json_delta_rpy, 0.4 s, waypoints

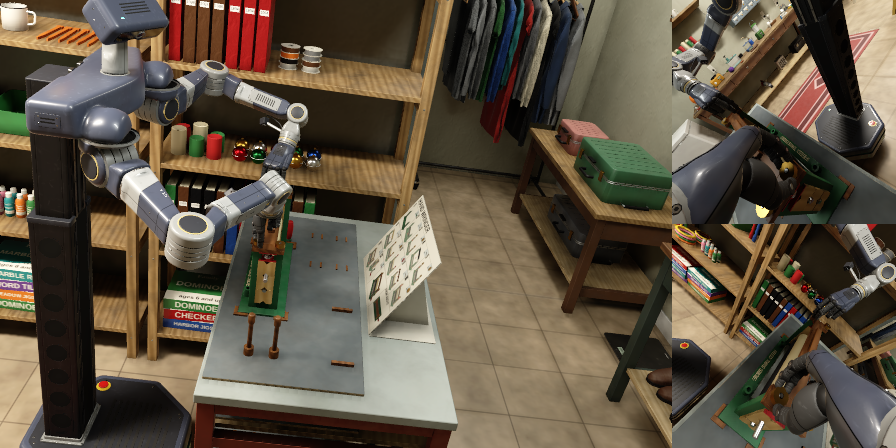R 422 -34 233, 0 -1 -100, -13 99 -1, 18, tips 12 29 124, 24 62 125, 6 63 125, -10 40 61, -21 40 55. L 421 317 233, 0 0 -100, 38 93 0, 18, tips 15 -31 124, 24 -64 125, 6 -63 124, -10 -40 61, -21 -40 55. Base. Camera 512 -1580 1114, 6 89 -46, 99 0 14

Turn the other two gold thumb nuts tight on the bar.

{"right": {"position": {"x": -0.3, "y": 0.0, "z": 0.3}, "rotation": {"roll": 0.4, "pitch": 0.0, "yaw": -34.2}, "grip": 0.01, "thumb": {"thumb_x": 9.8, "thumb_y": 32.8, "thumb_z": -13.5}, "index": {"index_x": -2.5, "index_y": -13.8, "index_z": -4.8}, "middle": {"middle_x": -1.3, "middle_y": -15.1, "middle_z": -6.4}, "ring": {"ring_x": 0.0, "ring_y": 0.4, "ring_z": -3.6}, "little": {"little_x": -0.2, "little_y": 0.3, "little_z": -2.6}}, "left": {"position": {"x": -0.7, "y": -1.2, "z": 0.3}, "rotation": {"roll": -0.1, "pitch": 0.2, "yaw": -34.0}, "grip": 0.03, "thumb": {"thumb_x": 3.7, "thumb_y": -32.4, "thumb_z": -14.6}, "index": {"index_x": -2.6, "index_y": 15.6, "index_z": -5.8}, "middle": {"middle_x": -0.1, "middle_y": 15.8, "middle_z": -7.0}, "ring": {"ring_x": 0.0, "ring_y": 0.0, "ring_z": -3.0}, "little": {"little_x": -0.1, "little_y": -0.6, "little_z": -3.0}}, "base": {"forward": -0.1, "left": 0.1, "turn_left": 0.0}}
